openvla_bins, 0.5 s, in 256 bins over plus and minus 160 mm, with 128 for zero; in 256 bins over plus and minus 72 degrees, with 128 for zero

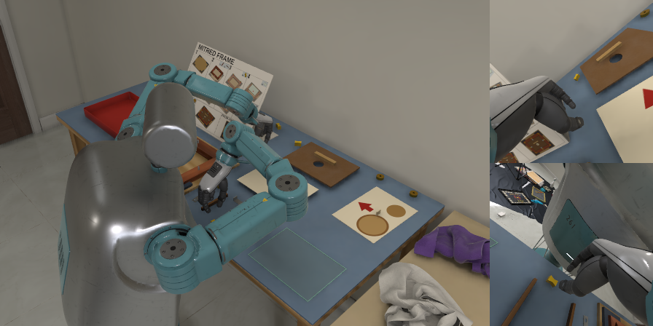R -90 125 1368, -1 81 58, -78 36 -51, 12, tips 15 27 124, 16 66 126, 6 44 75. L 60 -69 1626, 0 81 58, -63 45 -63, 12, tips 15 -27 124, 16 -66 126, 6 -43 74. Base. Camera 973, 0 -81 -58

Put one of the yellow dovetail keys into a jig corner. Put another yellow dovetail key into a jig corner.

128 128 128 128 128 128 33 128 128 128 128 128 128 128 128 128 153 119 146 128 118 121 33 128 128 128 128 128 128 128 128 128 128 128 128
